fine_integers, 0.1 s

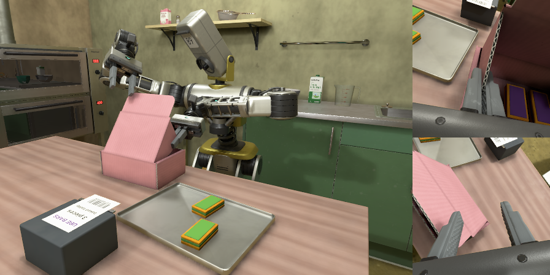R 504 -140 1118, 59 38 -72, 79 -44 42, 51. L 492 31 960, 92 -2 -40, -1 -100 3, 2. Base. Camera 1175 454 1201, -88 -40 -27, -42 91 1
50372,-13988,111838,23725,16445,11714,5117,49212,3127,95961,26042,173,16987,245,0,0,0

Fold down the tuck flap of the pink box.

50642,-10701,112974,22497,18465,11085,5417,49295,3171,95850,26087,197,16932,463,0,0,3
